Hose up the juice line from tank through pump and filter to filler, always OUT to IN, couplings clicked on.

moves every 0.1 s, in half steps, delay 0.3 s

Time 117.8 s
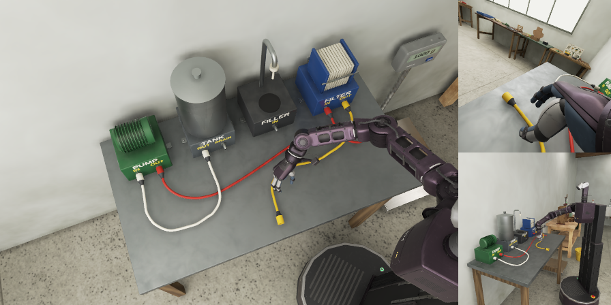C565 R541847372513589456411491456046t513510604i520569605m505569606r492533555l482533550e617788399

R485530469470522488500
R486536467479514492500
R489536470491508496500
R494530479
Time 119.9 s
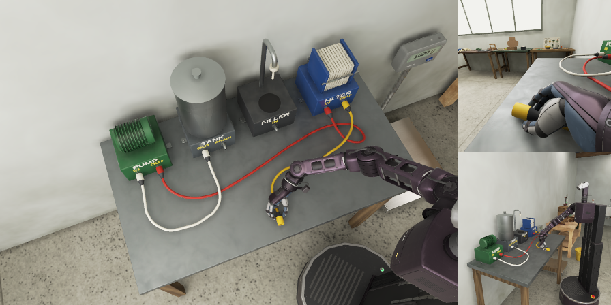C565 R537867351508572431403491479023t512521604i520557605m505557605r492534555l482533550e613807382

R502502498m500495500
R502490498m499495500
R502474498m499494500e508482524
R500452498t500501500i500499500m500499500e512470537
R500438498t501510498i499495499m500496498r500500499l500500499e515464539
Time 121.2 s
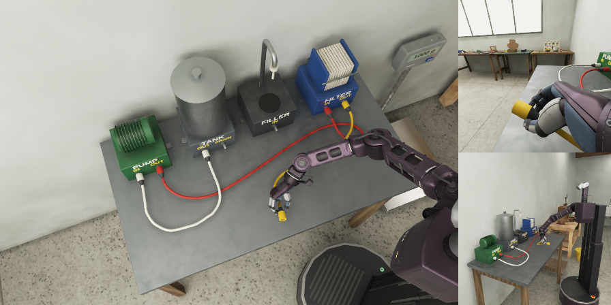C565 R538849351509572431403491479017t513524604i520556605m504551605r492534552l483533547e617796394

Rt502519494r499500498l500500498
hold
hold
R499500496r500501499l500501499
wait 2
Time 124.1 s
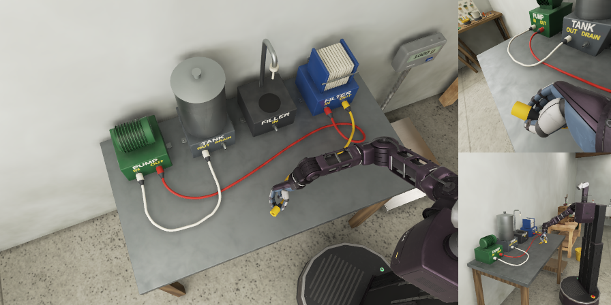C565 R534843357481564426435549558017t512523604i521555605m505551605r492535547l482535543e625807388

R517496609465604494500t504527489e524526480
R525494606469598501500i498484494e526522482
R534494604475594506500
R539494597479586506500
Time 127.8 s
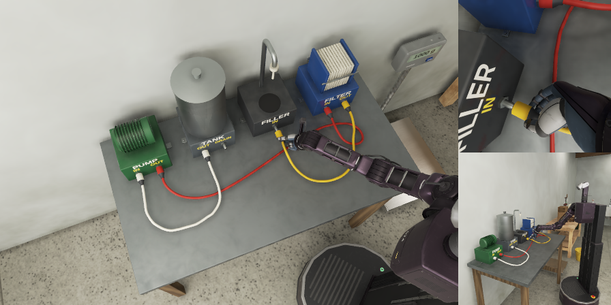C565 R543860432417548528555579528016t512524604i519555605m504550605r492536547l482535543e623817376

R497498508
hold
hold
R498498500500500500500t504527489i499483494m501486493
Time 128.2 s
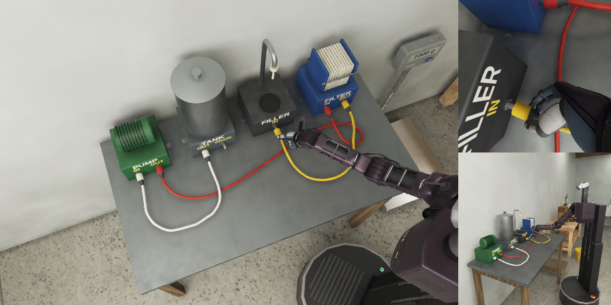C565 R542860434417548528555579528016t510524604i519555605m504550605r492536547l482535543e621816377

R497496504498502500500t505532485i499480492m501484491
R495494507t505533484m500483491
R492492511498502500500m498483491
R489492514498502500500t506533484m496484492
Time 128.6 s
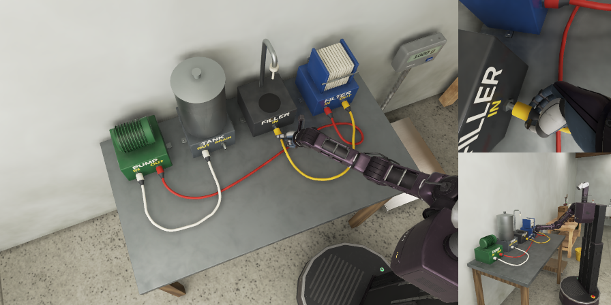C565 R542860434417549528555579527016t510524604i520555605m506551605r492536547l482535543e620815377

R489492514i495481492
R490492512500502500500
R489492514t508533484m501482490
R489492516500502500500
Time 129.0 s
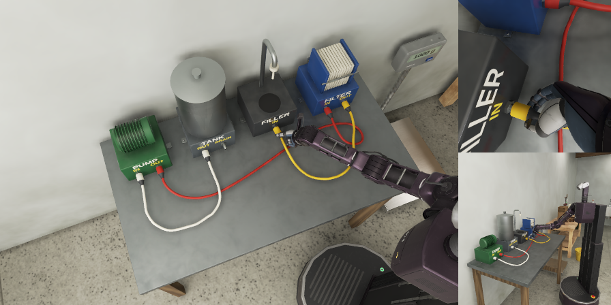C565 R542860435418550528557579524015t509525604i522554605m505551605r492536547l482535543e618813378

R489494518500502500500
R488490522500502502500t508534483i499482493m498482490
R485490528500502502500
R484490532
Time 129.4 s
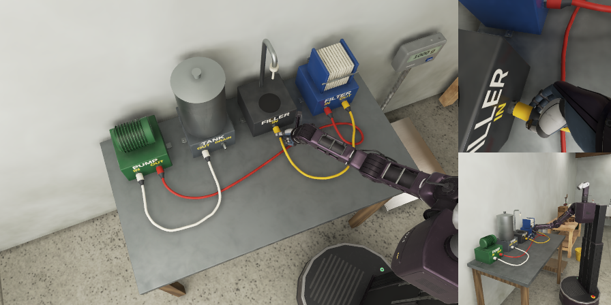C565 R541860436419552528558579522016t509525604i519555605m507551605r492536547l482535543e615811379

hold
hold
R492494509
R496496499
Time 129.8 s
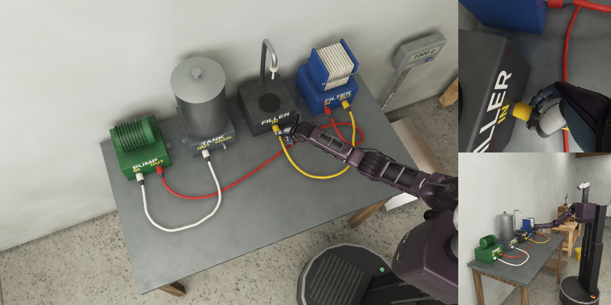C565 R541859437419553527558579520016t507525603i519555605m505552605r492536547l482535543e613809380

R499498494
R501498492
hold
hold
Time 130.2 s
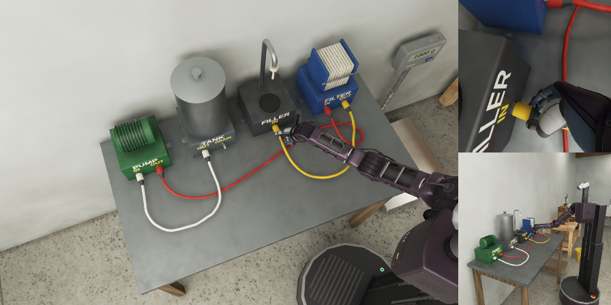C565 R541859437419552528558579520016t509525603i520556605m506552605r492536547l482535543e615811379

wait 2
Rt502518494i499490497m499491496
Rt499500500i500499500m500499500
Rt500498500i500502500m500502500
Rt500496500i499504500m500504500
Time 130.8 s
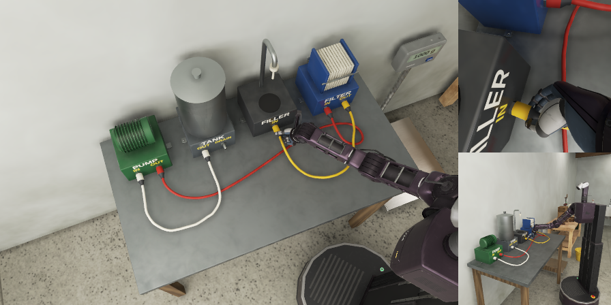C565 R541859437419551528558579521017t510525604i521556605m506552606r492536547l482535543e616812379

Rt501490500i500510500m500512499r500499501l500500501
R501496496t502486500i500516499m500518498r500498505l500499504
R512486492501498504500t502489501i500511500m500513500r500499504
R525472486502496509500i499503500m499506500r500498504
R540452473506492513500r500499504l501498503e576534498
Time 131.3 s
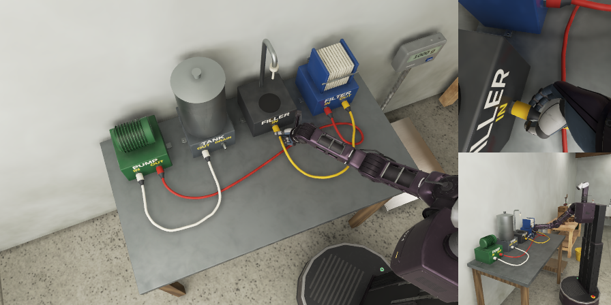C565 R541859436419551528557579521030t511518604i520563605m506560605r492536547l482535543e616812378

R546434458507488518500i500497500l501499503e592536495
R546430439508486522500m500499500r500501503e594536487
R538432428508484524500r500500502
R530434422508484524500l500500501
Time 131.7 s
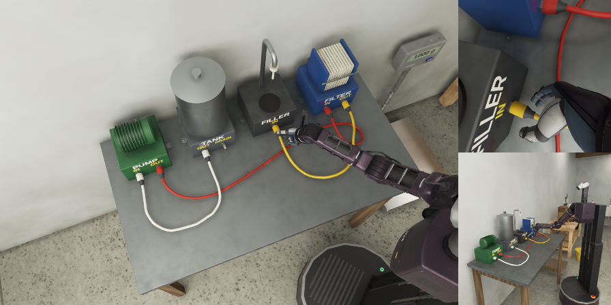C565 R546852433415545526551582525047t512510605i520570605m505570605r492533553l482533547e630818378

R528438426508486524500
R521450439507488520500
R517464454505492515500
R507480475
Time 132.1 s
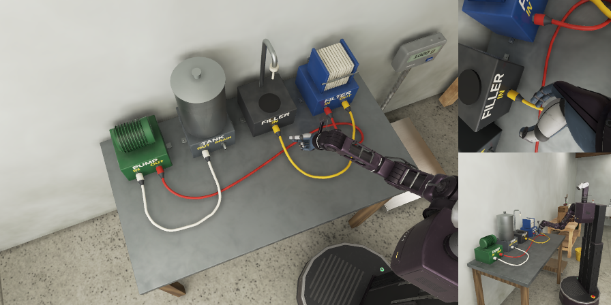C565 R555836416405527518532588535046t512510605i520569605m505569605r492533555l482532550e646824373

R502492490
R498498498500498500500
hold
hold
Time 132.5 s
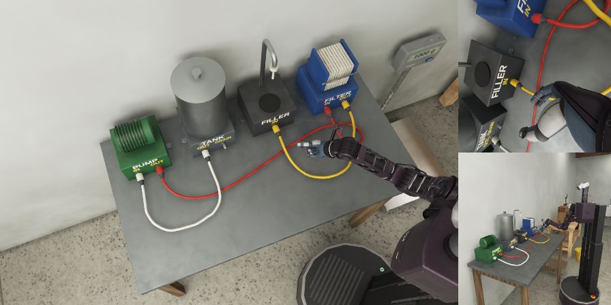C565 R557831410403520515525589538046t512510605i520569605m505569605r492533555l482532550e650826370

hold
hold
hold
hold
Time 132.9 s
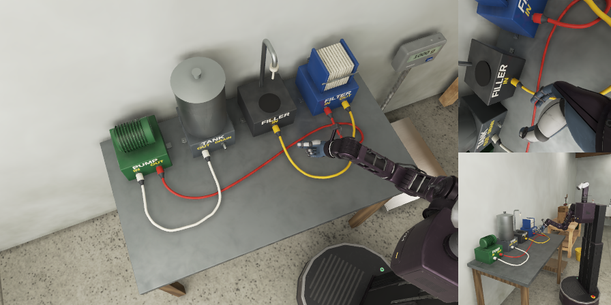C565 R557831410403520514524589538046t512510605i520569605m505569605r492533555l482532550e651826370

hold
hold
hold
hold
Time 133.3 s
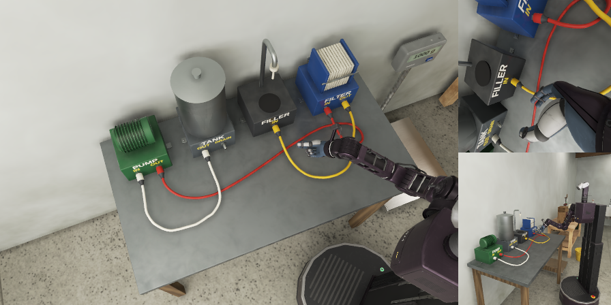C565 R557831410403520514524589538046t512510605i520569605m505569605r492533555l482532550e651825370

hold
hold
hold
hold
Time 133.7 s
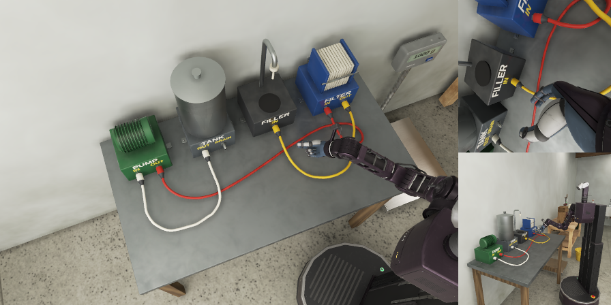C565 R557831410403520514524589538046t512510605i520569605m505569605r492533555l482532550e651825370

done
